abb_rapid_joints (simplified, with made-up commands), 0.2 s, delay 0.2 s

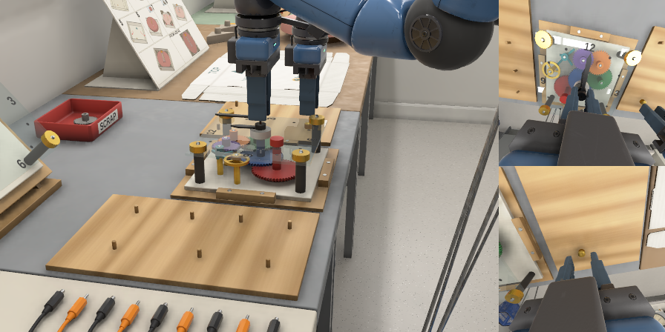R joints 4 -8 106 0 -98 -3, 383 -238 54, 0 0 -100, -2 -100 0, 34. L joints -34 12 93 0 -105 33, 435 -27 111, 0 0 -100, -2 -100 0, 17. Torso joints 831. Base. Camera 231 913 440, 21 -89 -40, -97 -22 -1
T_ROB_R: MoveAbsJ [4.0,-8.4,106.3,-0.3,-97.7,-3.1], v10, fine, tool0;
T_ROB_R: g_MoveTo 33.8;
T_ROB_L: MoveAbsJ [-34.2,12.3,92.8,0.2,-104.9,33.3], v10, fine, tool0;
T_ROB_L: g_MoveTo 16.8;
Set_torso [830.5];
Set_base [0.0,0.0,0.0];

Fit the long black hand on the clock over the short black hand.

T_ROB_L: MoveAbsJ [-34.2,12.1,91.3,0.2,-103.3,33.3], v40, fine, tool0;
T_ROB_L: g_MoveTo 0.0;
Set_base [0.1,0.0,0.0];
